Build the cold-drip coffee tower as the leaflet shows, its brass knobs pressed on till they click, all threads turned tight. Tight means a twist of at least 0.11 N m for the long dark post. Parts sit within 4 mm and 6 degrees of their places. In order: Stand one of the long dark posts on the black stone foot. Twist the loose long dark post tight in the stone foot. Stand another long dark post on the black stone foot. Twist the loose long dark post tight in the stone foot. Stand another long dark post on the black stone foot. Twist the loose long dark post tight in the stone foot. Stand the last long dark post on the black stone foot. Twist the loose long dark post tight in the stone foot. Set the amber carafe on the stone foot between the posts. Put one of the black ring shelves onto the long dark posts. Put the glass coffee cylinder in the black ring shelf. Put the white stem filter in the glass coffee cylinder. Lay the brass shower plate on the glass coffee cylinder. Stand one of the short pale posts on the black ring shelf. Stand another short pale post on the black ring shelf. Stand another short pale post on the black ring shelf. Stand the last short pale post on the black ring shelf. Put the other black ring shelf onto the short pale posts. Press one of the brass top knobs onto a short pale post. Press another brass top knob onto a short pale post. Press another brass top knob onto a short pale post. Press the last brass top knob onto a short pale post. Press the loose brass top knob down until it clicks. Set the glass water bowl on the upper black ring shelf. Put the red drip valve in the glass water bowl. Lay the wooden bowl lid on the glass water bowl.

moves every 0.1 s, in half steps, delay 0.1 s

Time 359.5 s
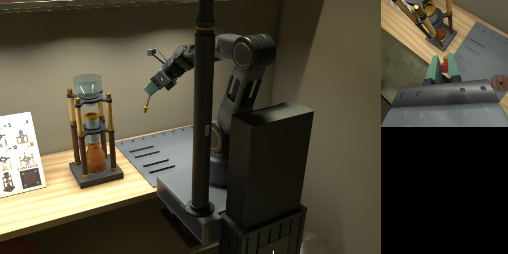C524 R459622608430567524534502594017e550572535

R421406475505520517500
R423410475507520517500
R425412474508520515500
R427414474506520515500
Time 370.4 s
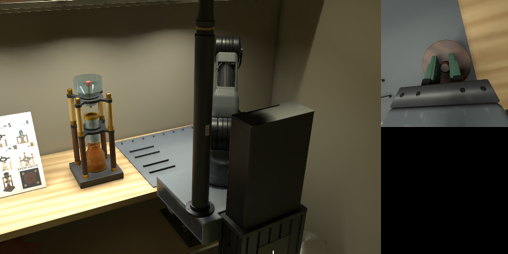C524 R526702673479582553593499538021e534586607

R472460487500494500500
R451446478500490500500
R432430471500488502500
R423422463500486502500
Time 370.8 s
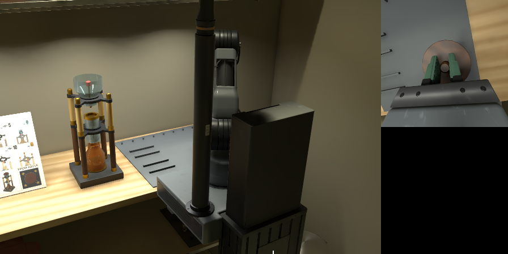C524 R516690668475582551590500544021e530578596

R419420463500486500500
R421420465500486500500
R420420467500486502500
R421420465500484502500
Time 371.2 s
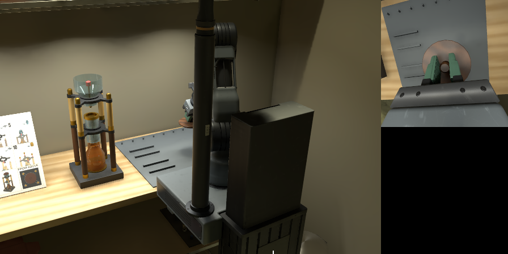C524 R498672660470582549585500553021e526570578

R419418462500484500500
R419418463500486500500
R419416464498486500500
R417416464498484502500
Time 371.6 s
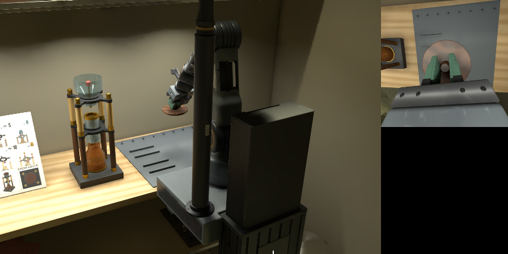C524 R480653651465582545578500562021e527567564

R417418464500484502500
R417418464500484500500
R417416464500486500500
R417416462500486502500
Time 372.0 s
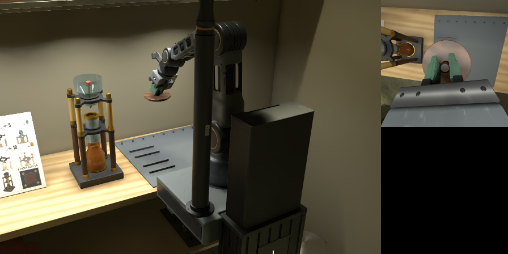C524 R464637644461582541572499570021e529567559

R417418462498484502500
R417418464498484502500
R417418464500484500500
R413422460500484500500
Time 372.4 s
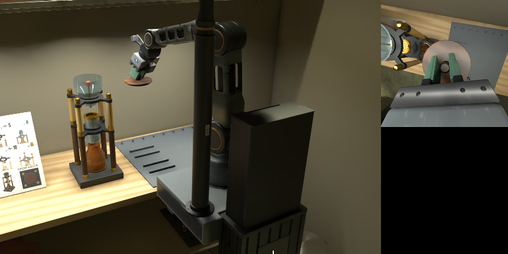C524 R444617634456582536562500578021e528567559

R411428459500484502500
R403442458500482502500
R396460453500482500500
R394488452500482500500
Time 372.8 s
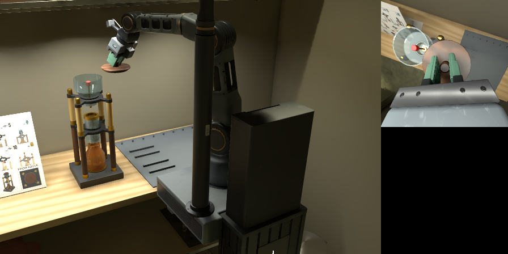C524 R423604624451582529552500586021e518568563

R400510455500484502500
R423520465500488502500
R449522476500492502500
R476514488500494502500
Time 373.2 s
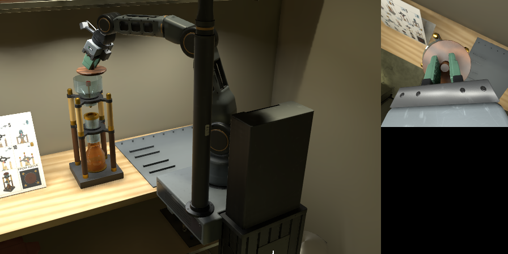C524 R406607615449582525544500590021e508571567

hold
hold
hold
hold
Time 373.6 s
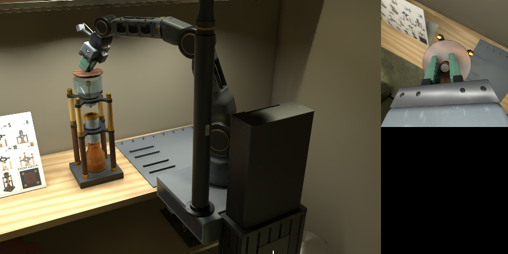C524 R405608615448582524542500591021e507571567

R500504500
R500508500
R500510500
R500510500
R500510500
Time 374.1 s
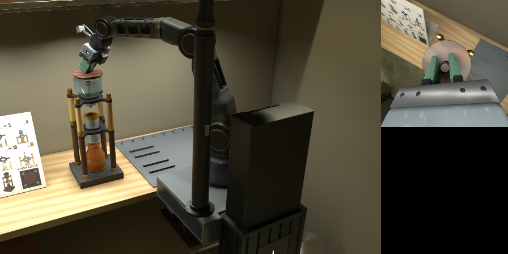C524 R405609615448582524542500591021e507571567

R500510500
R500510500
R500512500
R500512500
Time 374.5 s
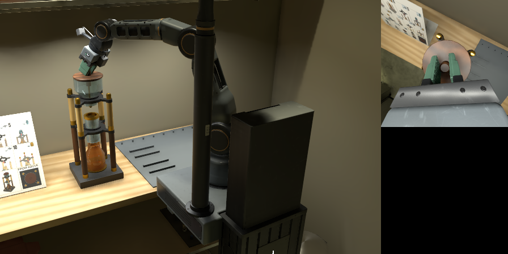C524 R405611615448582524542500591021e507571567

R500510500
R500500500
hold
hold
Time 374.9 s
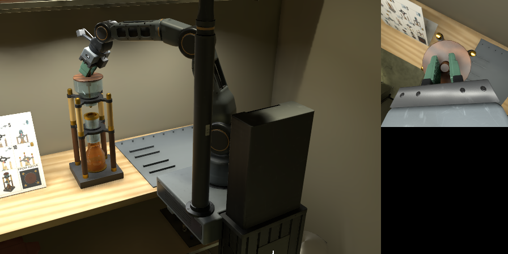C524 R405612615448582524542500591020e507571567

hold
hold
hold
R500500500500500500515
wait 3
